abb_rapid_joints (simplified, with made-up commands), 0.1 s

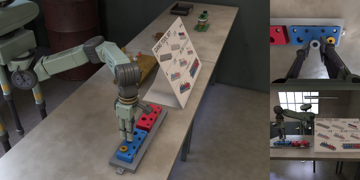R joints -27 111 86 73 71 100 -48, 800 -122 93, 0 0 -100, -1 -100 0, 26. Torso joints 570. Base. Camera 1118 -765 767, -34 75 -56, 91 41 -1
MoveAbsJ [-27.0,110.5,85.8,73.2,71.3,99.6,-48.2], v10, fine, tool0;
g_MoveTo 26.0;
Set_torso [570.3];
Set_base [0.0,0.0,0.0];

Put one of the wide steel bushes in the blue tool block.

MoveAbsJ [-27.1,110.3,85.9,73.5,71.4,99.2,-48.4], v30, fine, tool0;
g_MoveTo 0.4;
Set_base [-0.1,0.0,0.0];
